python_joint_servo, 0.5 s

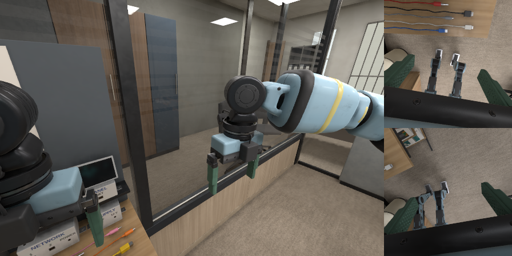R joints 153 56 -103 113 114 -98 56, 433 -275 307, 0 0 -100, 0 -100 0, 110. L joints 139 25 -85 105 -67 98 -98, 426 71 307, 0 0 -100, 0 -100 0, 110. Torso joints 392. Base. Head -27 20. Camera 202 -42 556, 83 -43 -34, -46 -89 0
right.servo_j([2.672, 0.980, -1.790, 1.967, 1.995, -1.713, 0.981])
right.gripper.move(0.110)
left.servo_j([2.434, 0.441, -1.486, 1.832, -1.176, 1.712, -1.708])
left.gripper.move(0.110)
torso.move(0.392)
base.move(0.000, 0.000, 0.000)
head.move(-0.478, 0.352)

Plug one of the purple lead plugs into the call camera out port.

right.servo_j([2.672, 0.981, -1.791, 1.967, 1.995, -1.713, 0.979])
left.servo_j([2.434, 0.438, -1.486, 1.830, -1.176, 1.712, -1.707])
base.move(0.004, 0.022, -0.056)
